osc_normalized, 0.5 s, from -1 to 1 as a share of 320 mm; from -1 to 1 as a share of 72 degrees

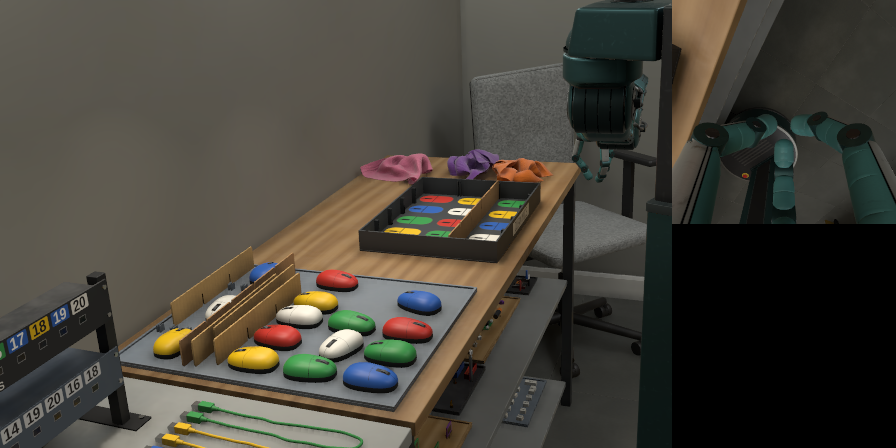R 370 -513 78, 1 -1 -100, -93 -37 0, 17, tips 0 -16 152, 14 8 152, -15 8 152. Base. Camera -669 1366 701, 69 -65 -32, -70 -71 -7

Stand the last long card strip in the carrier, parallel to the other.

[0.432, 0.293, 0.018, -0.127, -0.039, 0.583, 0.77, 0.000, 0.000, 0.000, 0.000, 0.000, 0.000, 0.000, 0.000, 0.000, 0.000, 0.000, 0.000]
